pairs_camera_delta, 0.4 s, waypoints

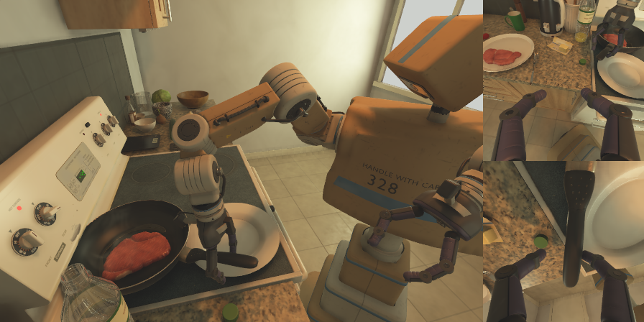R -32 229 526, 19 87 45, 30 -49 82, 55, tips 0 -36 146, 0 35 147. L 265 166 411, -73 67 9, -39 -52 76, 55, tips 0 36 146, 0 -36 146. Camera 552, -1 -86 -51

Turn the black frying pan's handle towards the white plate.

R: position x=-1 y=-34 z=-14 rotation rx=-0.2 ry=-0.2 rz=+0.5 grip=-1 thumb thumb_x=+0 thumb_y=+0 thumb_z=+0 index index_x=+0 index_y=-1 index_z=+0 | L: position x=-36 y=+7 z=+3 rotation rx=-5.3 ry=+2.7 rz=+12.8 grip=+1 thumb thumb_x=+0 thumb_y=+0 thumb_z=+0 index index_x=+0 index_y=-1 index_z=+0
